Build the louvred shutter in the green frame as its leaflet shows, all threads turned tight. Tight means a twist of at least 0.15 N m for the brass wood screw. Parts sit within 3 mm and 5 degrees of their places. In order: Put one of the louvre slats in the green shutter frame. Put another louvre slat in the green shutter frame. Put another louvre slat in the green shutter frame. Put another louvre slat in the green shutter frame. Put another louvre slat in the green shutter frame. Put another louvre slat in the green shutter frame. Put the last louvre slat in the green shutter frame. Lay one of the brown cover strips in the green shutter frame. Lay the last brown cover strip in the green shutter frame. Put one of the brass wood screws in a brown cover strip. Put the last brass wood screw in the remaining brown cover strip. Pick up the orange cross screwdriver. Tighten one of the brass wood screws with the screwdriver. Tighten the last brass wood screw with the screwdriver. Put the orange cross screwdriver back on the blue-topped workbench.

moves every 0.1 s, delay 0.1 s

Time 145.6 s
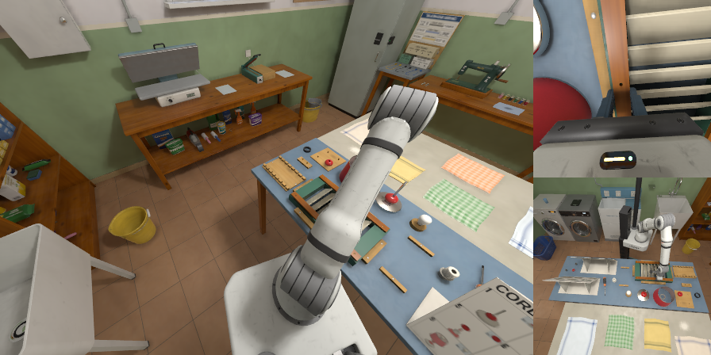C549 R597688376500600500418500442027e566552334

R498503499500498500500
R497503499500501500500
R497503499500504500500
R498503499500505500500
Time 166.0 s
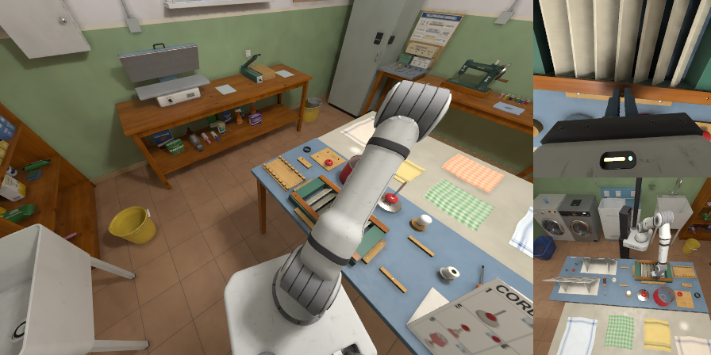C549 R600684371500600500430500571008e566549330

R499501498500512500500
R501501498500514500500
R502501498500514500500
R502501500499514500500
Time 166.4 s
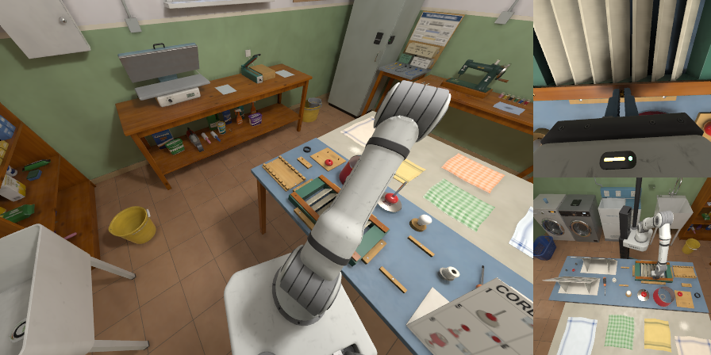C549 R600685371500600500443500582008e567549330

R502501502499514500500
R500501502500514500500
R499500502501513500500
R499501501501509500500
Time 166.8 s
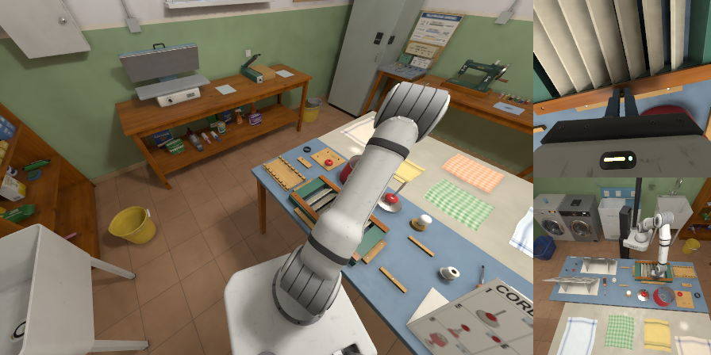C549 R600685371500600499461500592008e567549330

R499501500
hold
hold
R500500500
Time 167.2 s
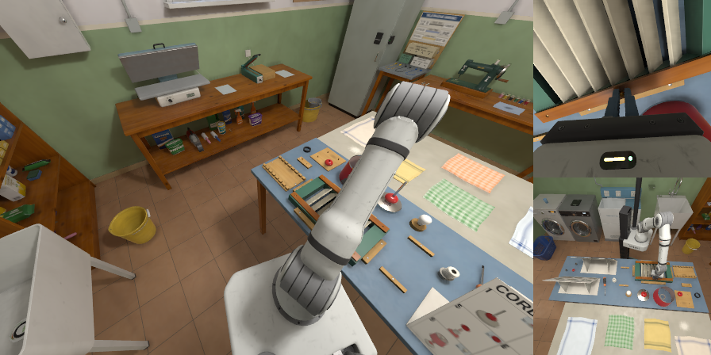C549 R600685371500600500466500594008e567549330

hold
hold
R500499500
R500498500
hold
hold
R500500500
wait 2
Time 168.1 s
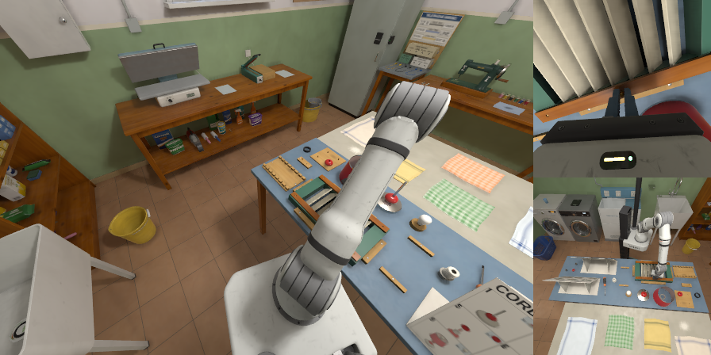C549 R600685371500600500466500594008e567550330

hold
hold
R500500500500500500512
hold
hold
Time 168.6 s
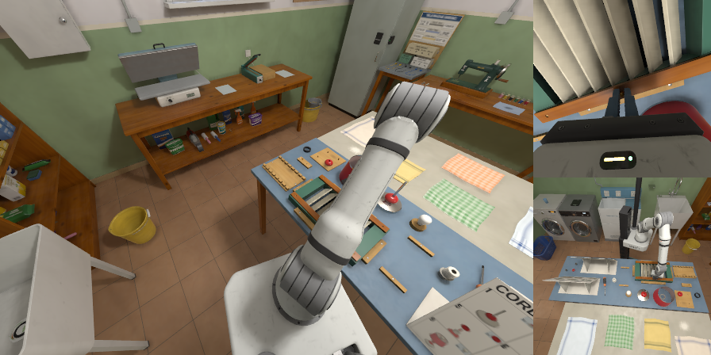C549 R600685371500600500466500594013e567550330

hold
R500497499
R500487499
R499475502
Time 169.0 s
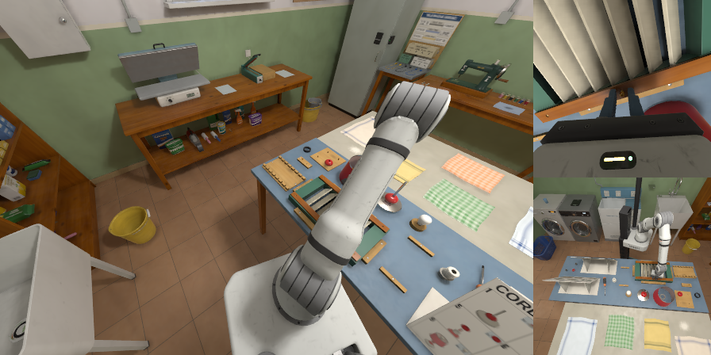C549 R600684371500600500466500594020e566548329

R494462510
R488459521499500500503
R479473539
R471492553
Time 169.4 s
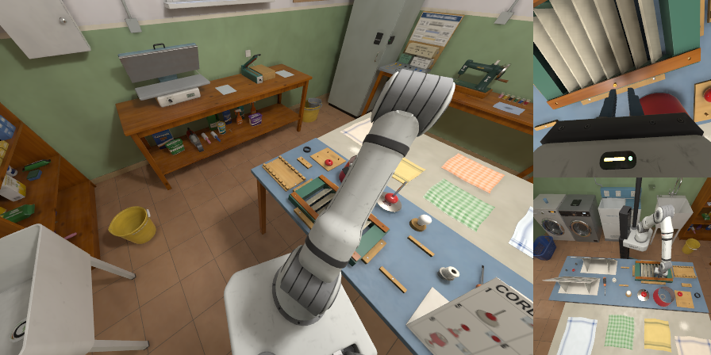C548 R596669380500600500466500594023e559543328

R467503561500501500500
R467504562
R467504561
R467505561
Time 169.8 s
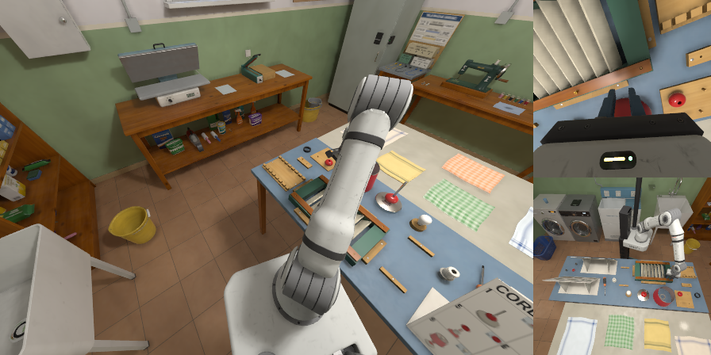C549 R582671404500600499467501594023e553551341

R467505561
R467504561
R467504561501501500500
R467505560
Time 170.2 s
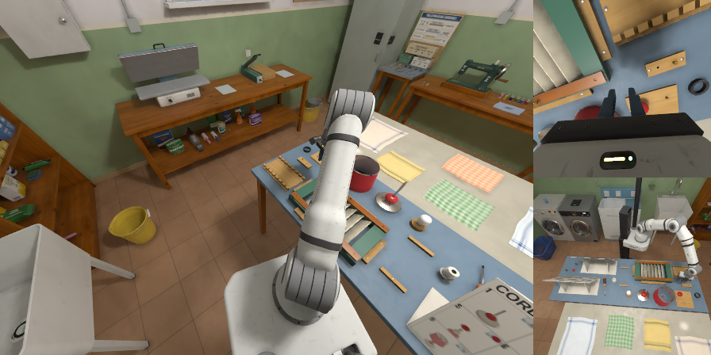C549 R569673429500600499467501594023e546564354

R469506557
R472508551
R480515538
R487522524
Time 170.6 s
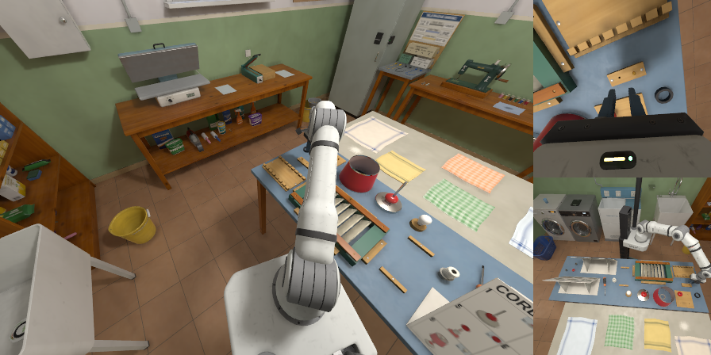C549 R558676449500600499467501595023e540582365

R495523511
R498519504
R500511501
hold
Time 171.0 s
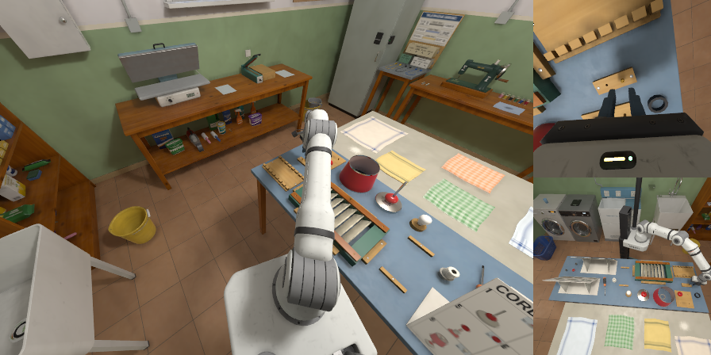C549 R556684452500600499467501594023e540590368

R500501500
hold
hold
hold
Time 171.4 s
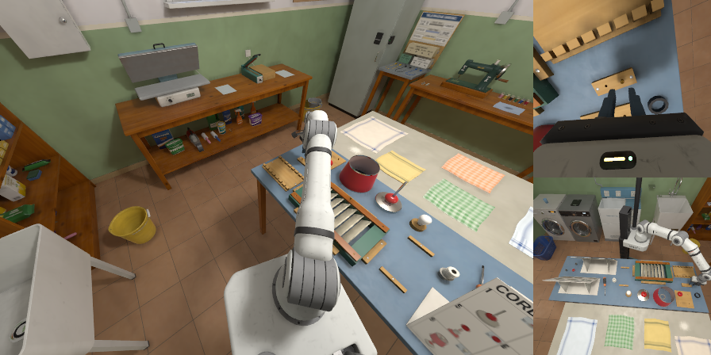C549 R556685452500600500467500594023e540590368

R498506499
R495513498500501501500
R494520498
R496521499
R498518499
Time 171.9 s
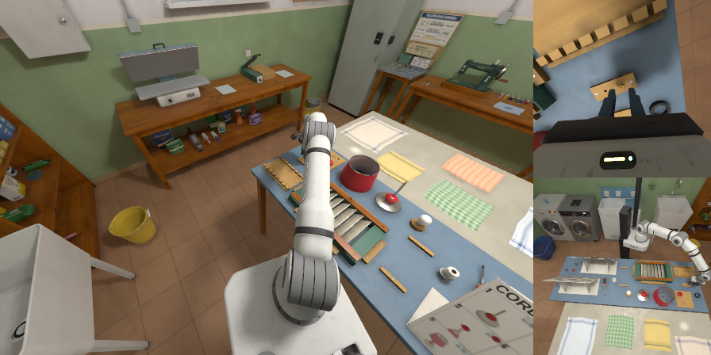C549 R555690452499600500468500595023e539593369

R500513500
R500506500
hold
hold
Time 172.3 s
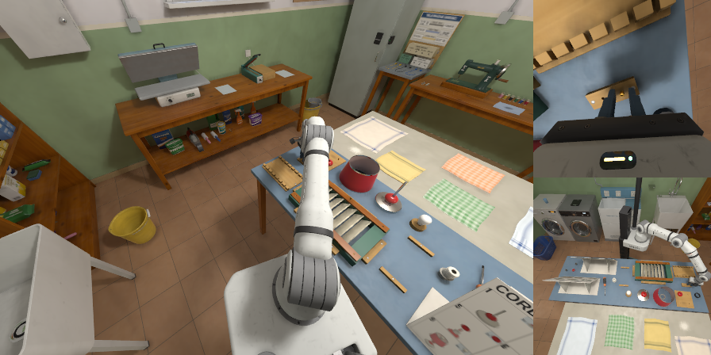C549 R554695452499600500468500595023e539595369

R500500500500500500477
hold
hold
hold
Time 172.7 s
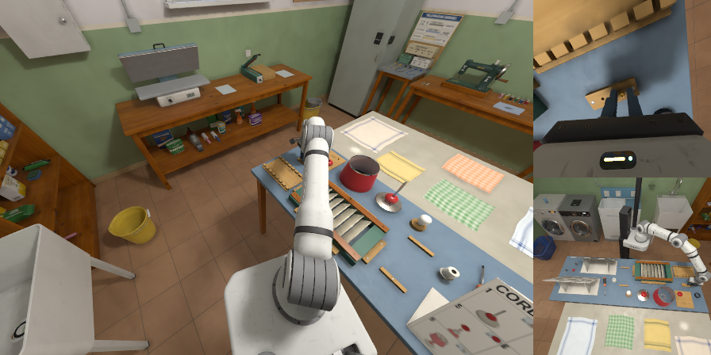C549 R554695452499600500468500595009e539595369

hold
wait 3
R500489499
R500477499
R500461497
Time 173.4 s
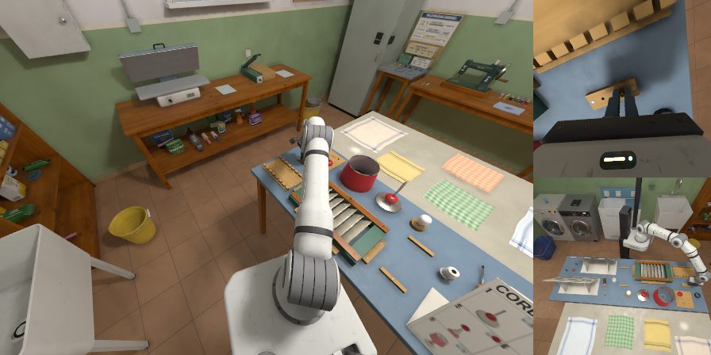C549 R554693452499600500468500595008e539592368

R499453490500499500500
R497452470500497500500
R494459448500495500500
R492469435500493500500
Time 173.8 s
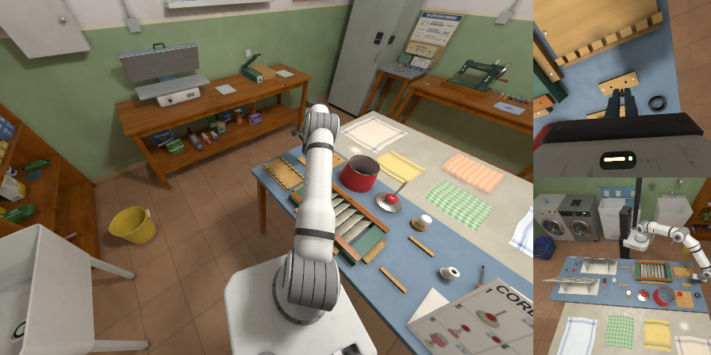C549 R553675444499600500466500594008e538570359

R492478435499493500500
R493487449499495500500
R495492465499497500500
R497496483499498500500
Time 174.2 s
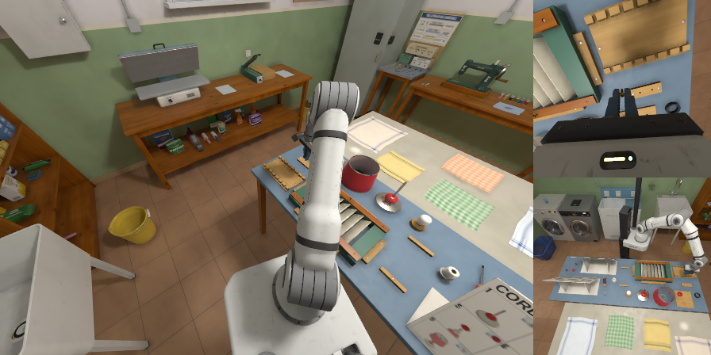C549 R550667422500600501458499591008e536552346

R499499494
R500500500
hold
hold
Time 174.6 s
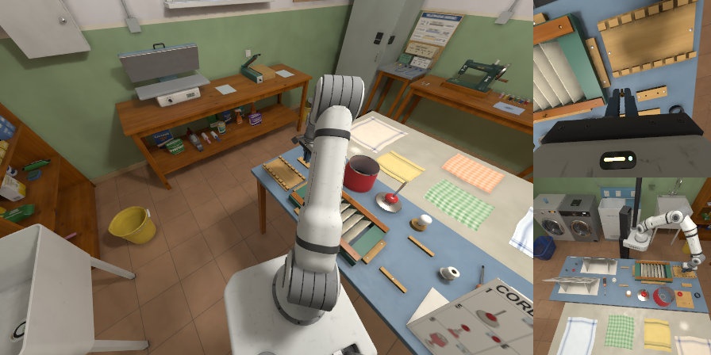C549 R550666418500600500457500590008e536551345

B497500500
B489500500
B477500500
B465500500
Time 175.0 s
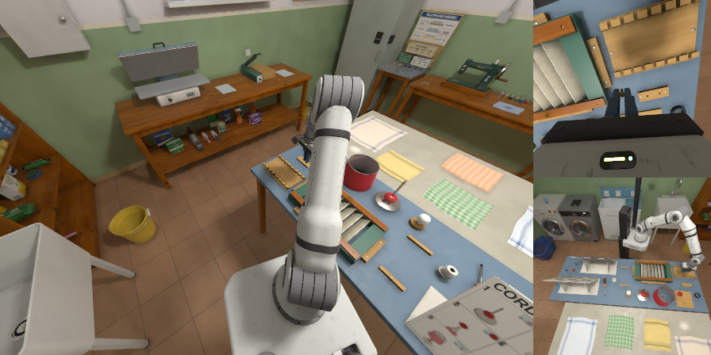C549 R550666418500600500457500590008e536551345

B456500500
B449500500
B445500500
B445500499
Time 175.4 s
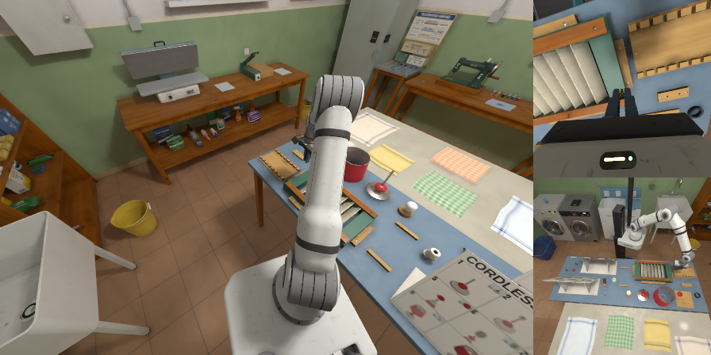C549 R550666418500600500457500590008e536551345

B448500499
B454500499
B464500499
B476500499
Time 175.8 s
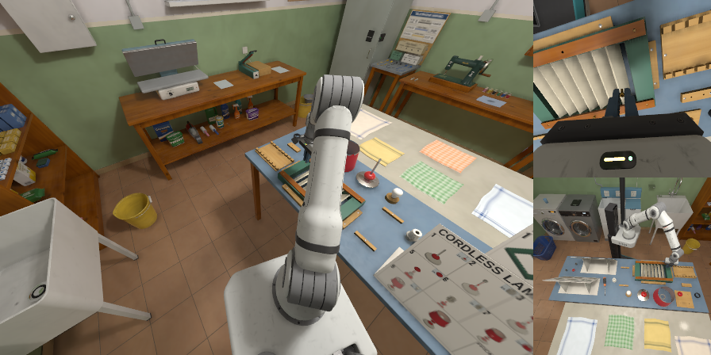C548 R550666419500600500457500590008e535551346

B488500499
hold
hold
hold
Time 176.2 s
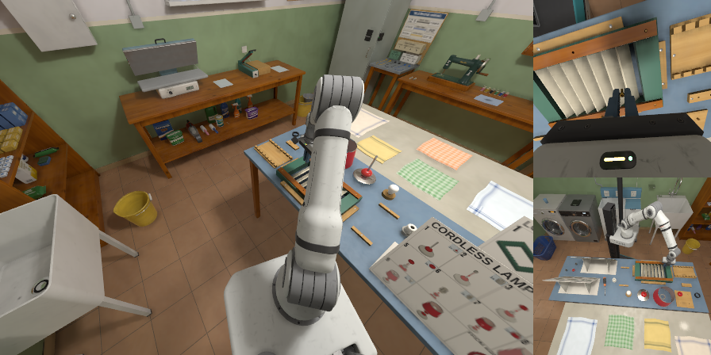C549 R550666418500600500457500590008e536551345

hold
B500500500
hold
hold
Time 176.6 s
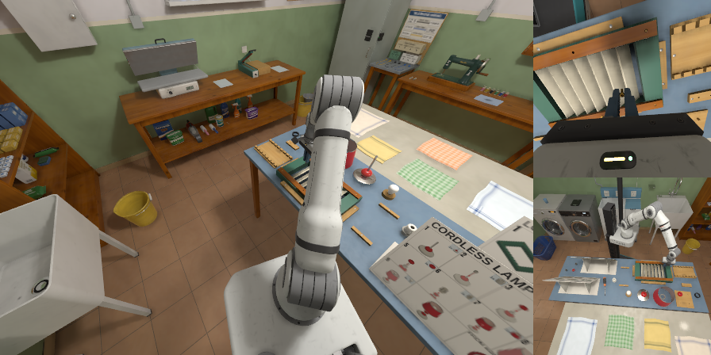C549 R550666419500600500457500590008e536551345

hold
hold
R499501490500501500500
R497502479500502500500
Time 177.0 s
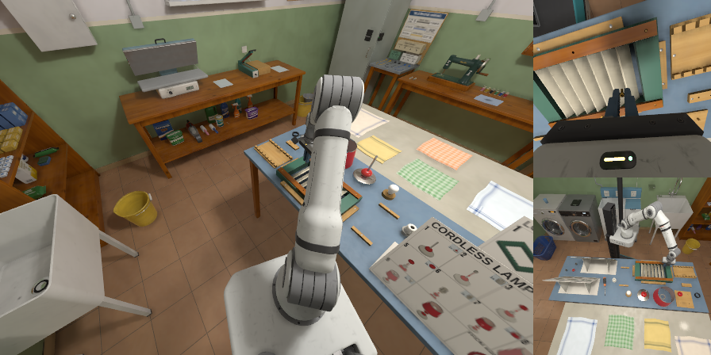C549 R550666417500600500457500590008e536550345

R494503463500504500500
R492504452500505500500
R492505445500506500500
R492506445500506500500
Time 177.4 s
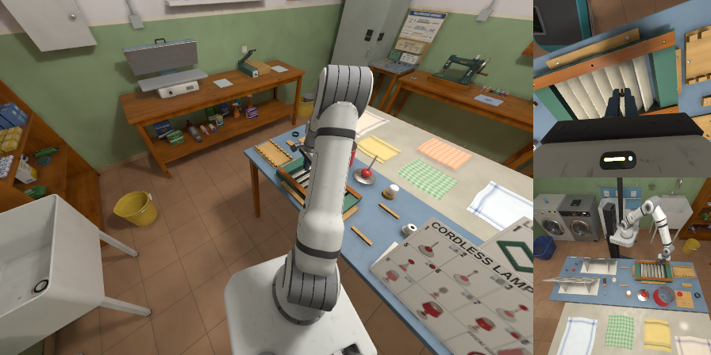C549 R547668400500600501463499593008e534542336

R493512456
R495518470499503500500
R498521485
R500518494
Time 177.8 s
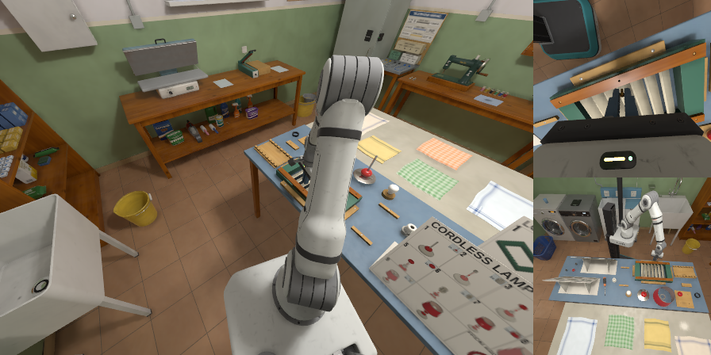C549 R545674387500600500468500595008e534539333

R500511498
hold
hold
R500500500
hold
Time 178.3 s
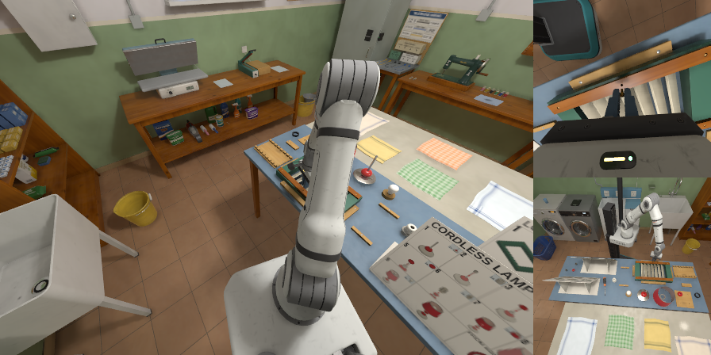C549 R545677386500600500468500595008e534541335

hold
R500505500
R500510500
R500512500
R500509500
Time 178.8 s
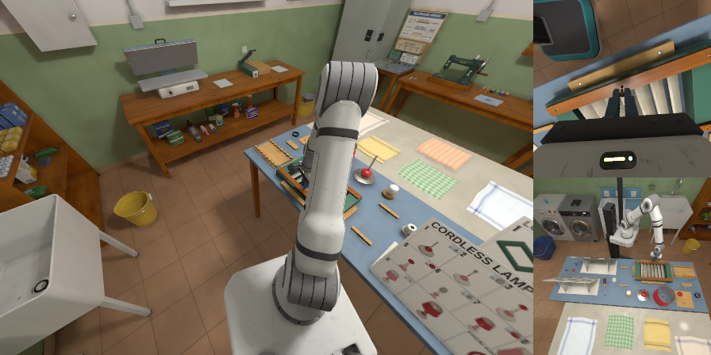C549 R545680386500600500468500595008e535543337

R500507500
R500506500
hold
R500501500
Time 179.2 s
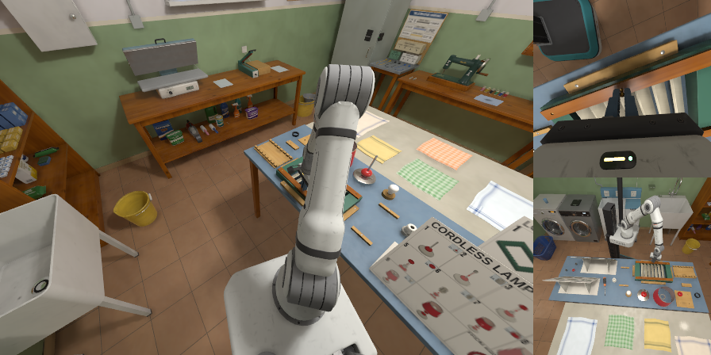C549 R545683386500600500468500595008e535544338

hold
hold
R500502500500503500500
R500504500500506500500
R499505501500507500500
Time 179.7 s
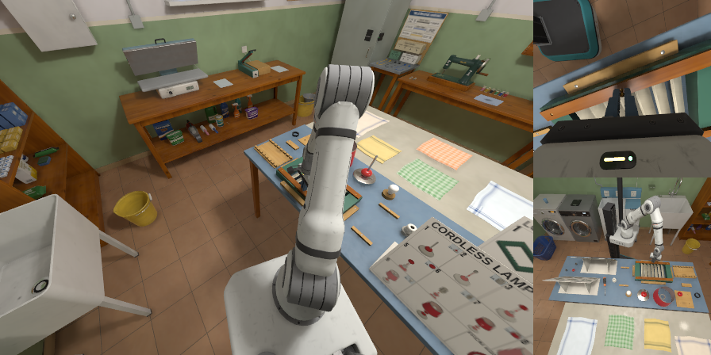C549 R545683386500600500470500596008e535544339

R499504501500507500500
R499502499500510500500
R500501498500513500500
R501500498500514500500
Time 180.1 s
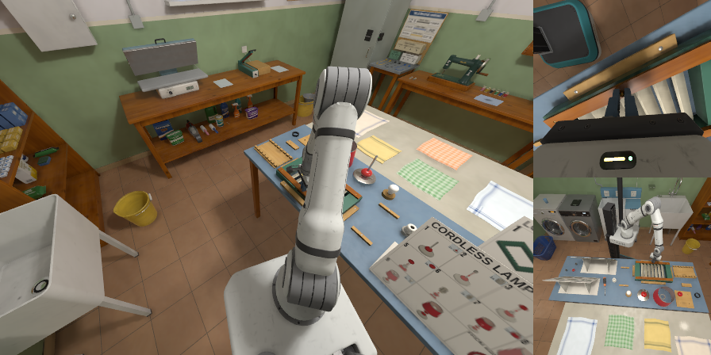C549 R544685386500600500483500598008e535545340

R502500499500514500500
R502501500500514500500
R502501501500514500500
R500501502500514500500
